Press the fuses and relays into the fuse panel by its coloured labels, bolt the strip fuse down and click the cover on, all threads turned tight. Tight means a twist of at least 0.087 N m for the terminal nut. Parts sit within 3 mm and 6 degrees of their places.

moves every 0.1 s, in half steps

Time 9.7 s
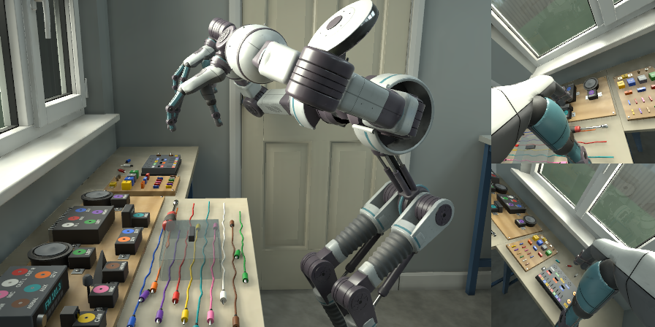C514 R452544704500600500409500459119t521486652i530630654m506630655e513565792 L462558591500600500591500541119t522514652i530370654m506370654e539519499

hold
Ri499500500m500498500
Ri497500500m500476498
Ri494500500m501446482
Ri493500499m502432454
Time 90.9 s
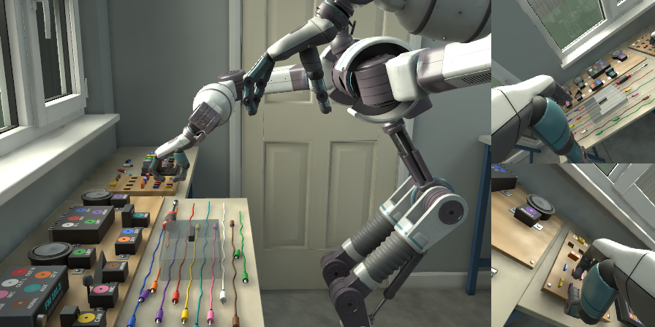C514 R435614629496599509400495502009t524537634i526579636m509554593e486543736 L521530480500600500600500500119t522514652i530370654m506370654e659496478

R500520500
R500506500e500496502
hold
hold
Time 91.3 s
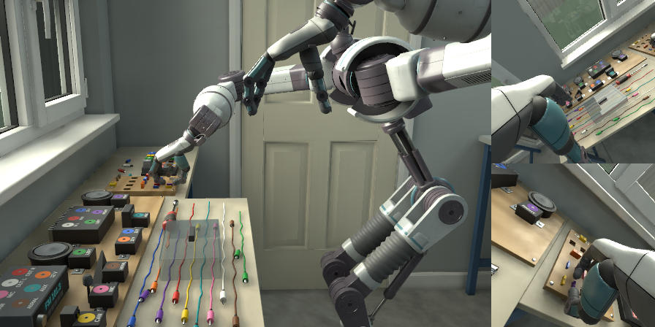C514 R435616629495599509400495502009t524537634i526579636m509554593e486543736 L521530479500600500600500500119t522514652i530370654m506370654e659496478

Rt500501500i500498500
R500500502t500505500i501495500
Ri501495500
R500500502i501495500
R500500504t500498500i500495500
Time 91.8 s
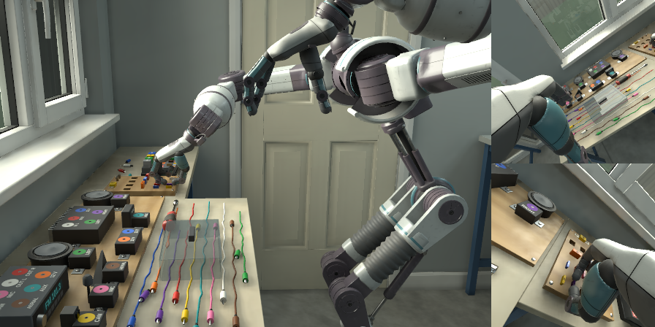C514 R435615629495599509400495502003t524541634i527574636m509554593e487543736 L521530479500600500600500500119t522514652i530370654m506370654e659496478

R498500504t500501498i500498498
Rt501502498i501497498m500500498
R500500502t501505498i501497498m500500497
R500496502m500500496
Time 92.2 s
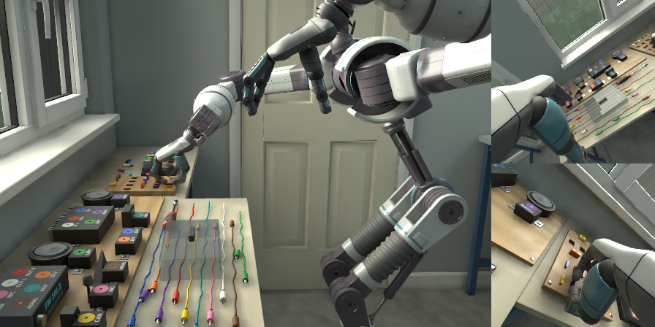C514 R435615630495599509400495502003t524540633i527573635m509554590e487543737 L521530479500600500600500500119t522514652i530370654m506370654e659496478

R500490502t500506498i500496498m500500496
R500482500i500495498m500500496
R500476500t501506498m500500497
R500462506t501507497i501494497m500500497
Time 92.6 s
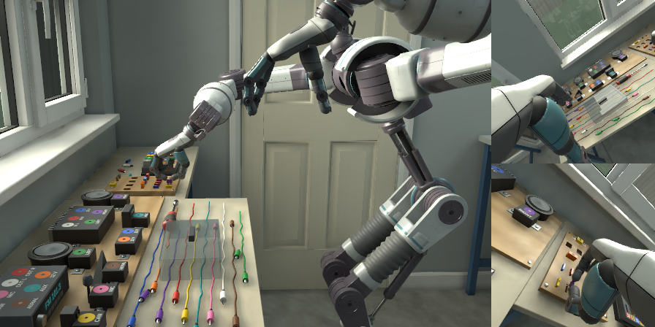C514 R435611630495599509400495502003t524541633i527573636m509554586e487542737 L521530479500600500600500500119t522514652i530370654m506370654e659496478

R499450520e507468518
R493456552t501508497i501492497m500501497e523466546
R489472581e542474569
R490488602t501509496i501491496m500501497e557484584
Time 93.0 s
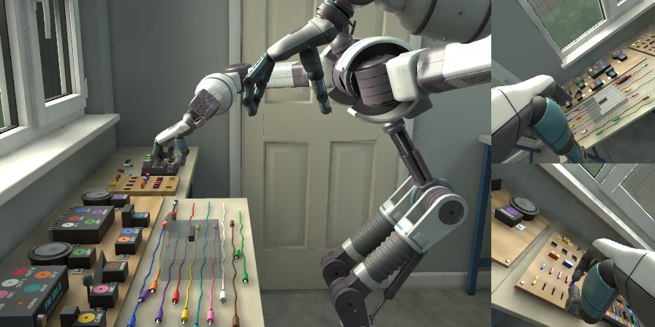C514 R433603643495599509400495502003t524540634i527573636m509555583e492536746 L521530479500600500600500500119t522514652i530370654m506370654e659496478

R487494607e563490582
R487502607t502511495i502490495m500500498e565488578
R485500605
R487500605t502512495m500500498
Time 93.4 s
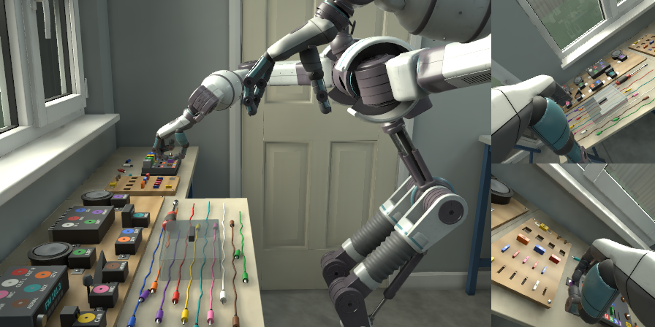C514 R430603666495599509400495502003t524541634i527573636m509555581e506533763 L521530479500600500600500500119t522514652i530370654m506370654e659496478

R487500607e572490567
R487500609e571488558
R487500607e571490554
R487500605e569494548
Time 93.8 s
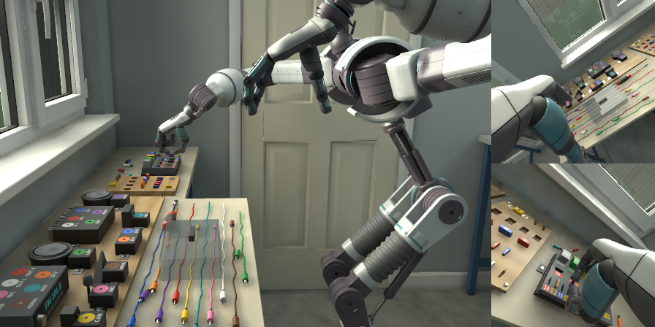C514 R428603689495599509400495502003t524541634i527573636m509555579e521531776 L521530480500600500600500500119t522514652i530370654m506370654e659496478

R487500605e567494544
R488500603e562490538
R488502593e554492531
R492510564
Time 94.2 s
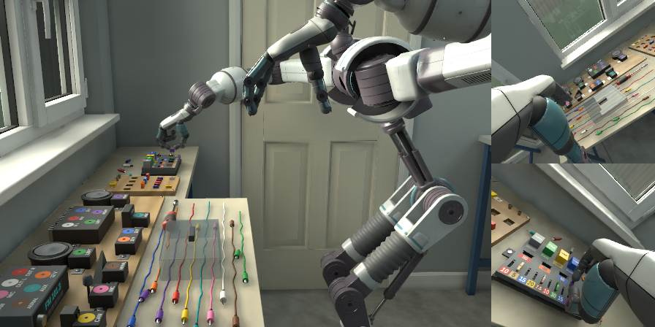C514 R425603710495600509400495502003t524541634i527573636m509555579e534530784 L521530480500600500600500500119t522514652i530370654m506370654e659496478

R496520534
R497516512
hold
hold
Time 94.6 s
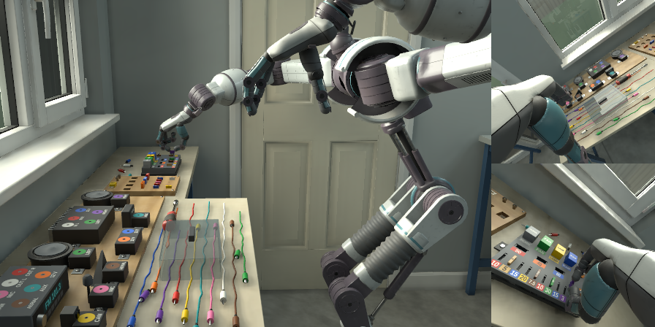C514 R424606712495599509400495502003t524541634i527573636m509555579e536531786 L521530479500600500600500500119t522514652i530370654m506370654e659496478

hold
R502512500
R502520500
R500522500
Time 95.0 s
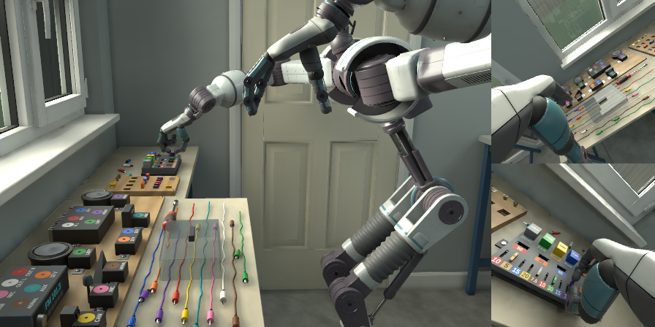C514 R425608712495600509400495502003t524541634i527573636m509555579e536531785 L521530480500600500600500500119t522514652i530370654m506370654e659496478

R500514500
R500508500
hold
hold
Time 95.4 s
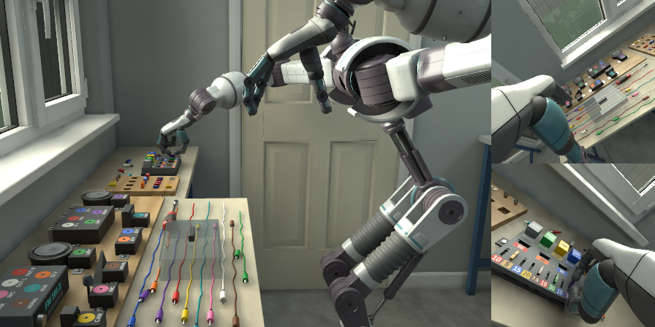C514 R424610712495599509400495502003t524541634i527573636m509555579e536532785 L521530479500600500600500500119t522514652i530370654m506370654e659496478

hold
R500506500t502514493i503486492
R500510502t502515493i503485492
R500512502
R500516502
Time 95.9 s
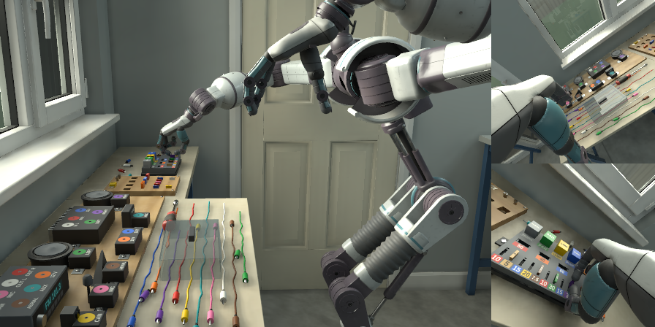C514 R424610712495599509400495502003t524541634i527573636m509555579e536532785 L521530479500600500600500500119t522514652i530370654m506370654e659496478

R500520502
R500524502
R500526502
R500522502
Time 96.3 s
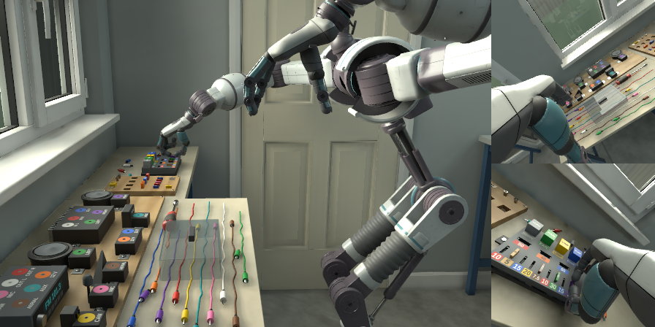C514 R425611713495599509400494503003t524541633i527573636m509555579e536533785 L521530479500600500600500500119t522514652i530370654m506370654e659496478

R500524502
R500522502
R500510502
R500500500
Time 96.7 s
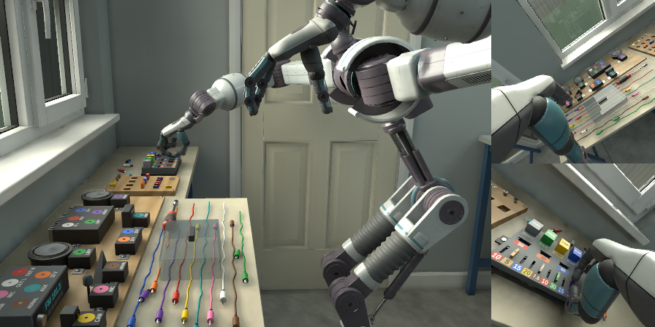C514 R425611713495599509400495503003t524541633i527573636m509555579e536533785 L521530479500600500600500500119t522514652i530370654m506370654e659496478

R500498500
hold
hold
R500498500t501508496i501492496
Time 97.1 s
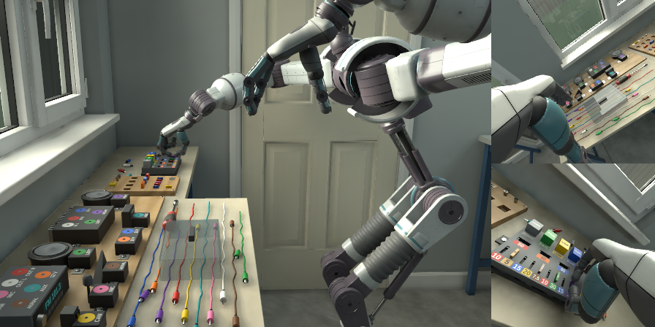C514 R425611713495599509400495502003t524541634i527573636m509555579e536533785 L521530479500600500600500500119t522514652i530370654m506370654e659496478

R500496500t500499500i500499500
R500494500i500501500
R500488500e502490502
R500480500t500498500i500502500e502488502
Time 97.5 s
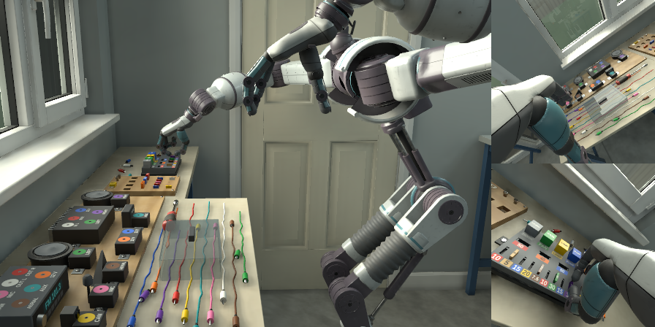C514 R424610713495599509400495502004t524540634i527573636m509555579e536532785 L521530480500600500600500500119t522514652i530370654m506370654e659496478

R500476496t500497500i499505500m500499504e498486500
R501474478t500496499i499506499m500499508e490492495
R505476454t500498499m500498509e481496491
R509486422m499500508e457500477
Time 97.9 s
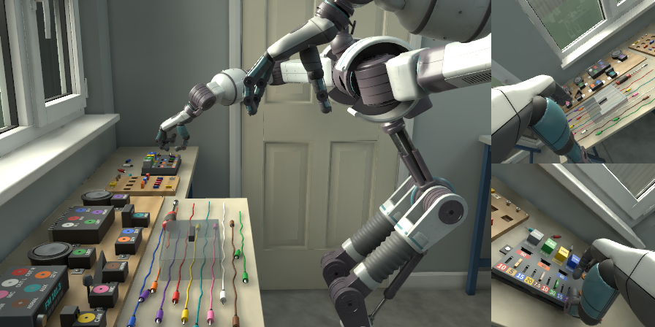C514 R425604708495599509400495502009t524537633i527579636m509554586e534530784 L521530480500600500600500500119t522514652i530370654m506370654e659496478

R510496398m499500506e440504466
R511500388e432512458
R511500388e429510452
R513504389e427508447
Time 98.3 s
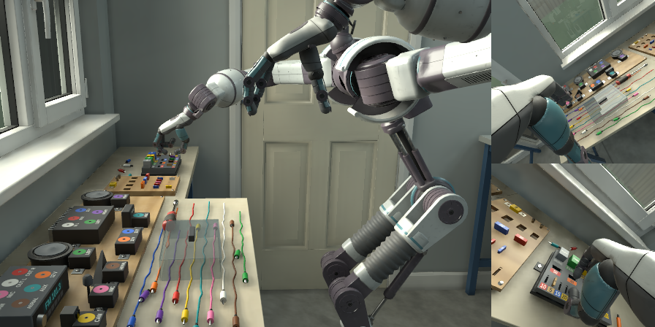C514 R428604685495599509400495502009t524537633i526580636m508554592e520532776 L521530479501600500600499500119t522514652i530370654m506370654e659496478

R513502389e427508443
R513500389m500501501e428510437
R513500389e428510431
R513502389e428510425
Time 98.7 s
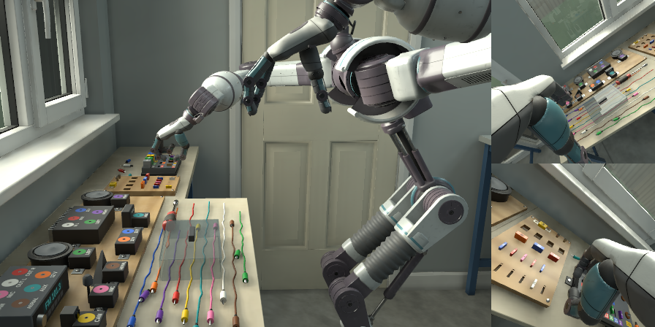C514 R431604661495599509400495502010t524537633i526580636m508554593e505534762 L521530480501600500600499500119t522514652i530370654m506370654e659496478

R513500389e431512420
R513500389e435512418
R513500389e437510412
R513500393e443510412
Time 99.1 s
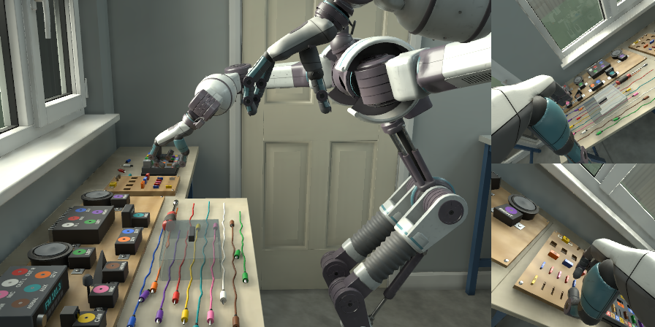C514 R434604637495599509400495502010t524537633i526580636m508555593e490536744 L521530480501600500600499500119t522514652i530370654m506370654e659496478

R510502402e451510415
R508514434
R504526468
R500520492
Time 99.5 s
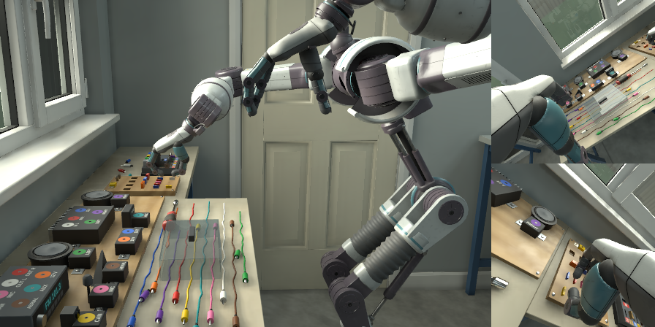C514 R435607622495599510400495503010t524537633i526580636m508555593e483540731 L521531479501600500600499500119t522514652i530370654m506370654e659496478

R500508500
hold
hold
R500514500
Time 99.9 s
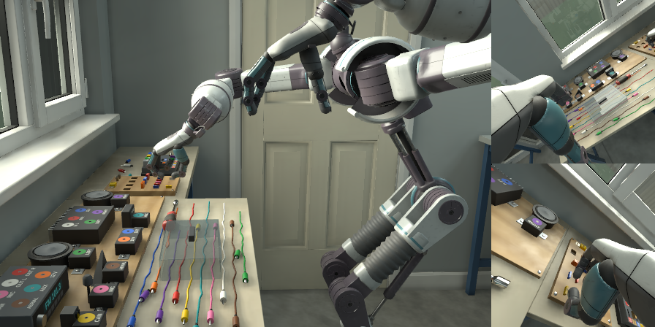C514 R435608622495599509400495502010t524537633i526580636m508555593e483540731 L521530480500600500600500500119t522514652i530370654m506370654e659496478

R500530500
R500536502
R500532502e502512500
R500520500
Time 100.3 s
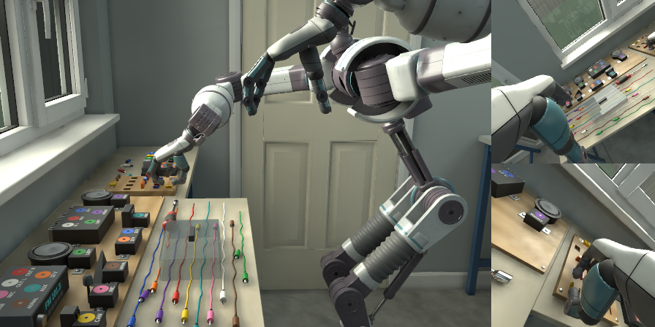C514 R435615623496599509400495502010t524537633i526580636m508555593e484544730 L521530480500600500600500500119t522514652i530370654m506370654e659496478

hold
hold
hold
hold
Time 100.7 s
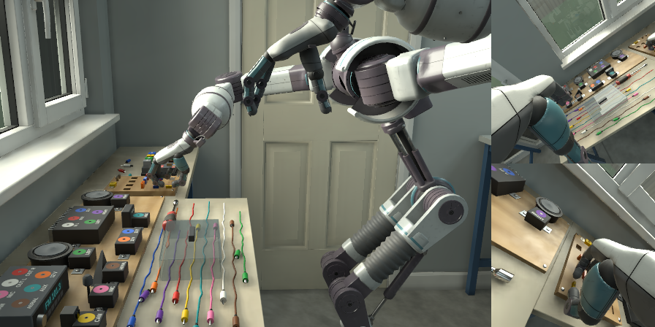C514 R435615622495599509400495502010t524537633i526580636m508555593e484544730 L521530479500600500600500500119t522514652i530370654m506370654e659496478

R500500502t500503500i500496500
Rt500504500i500495500
R500500502t500504500i500495500
R500500502t500503500i501495500
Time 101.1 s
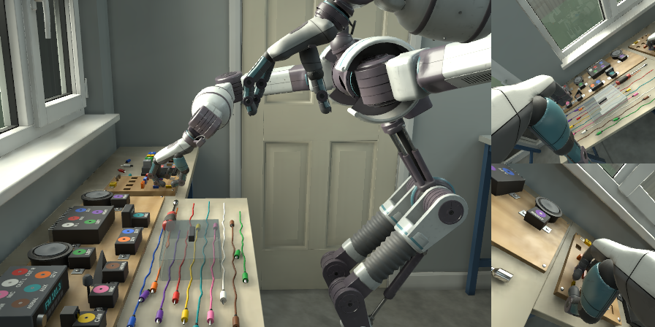C514 R435615623495599509400495502004t524540633i526576636m508555593e484544730 L521530479500600500600500500119t522514652i530370654m506370654e659496478

R500500504t500502500i501495500
Rt500497500i501495500
R500502502t500501499i500497498m500500499
R500500502t501506497i501494496m500499496
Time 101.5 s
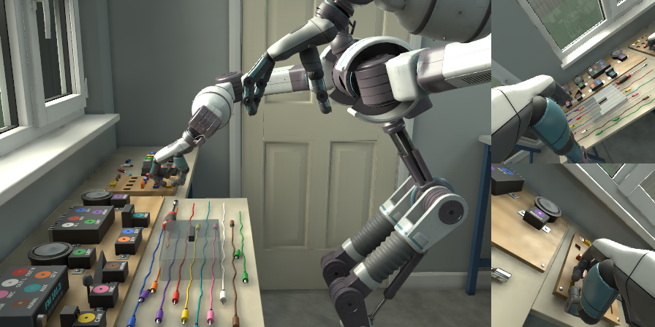C514 R435615623495599509400495502004t524539633i527572636m508555593e484544731 L521530479500600500600500500119t522514652i530370654m506370654e659496478

R502496502t501510496i501492495
R502490502m501500496
R500484502t501511496i502490496m501500496
R500476502m500500496
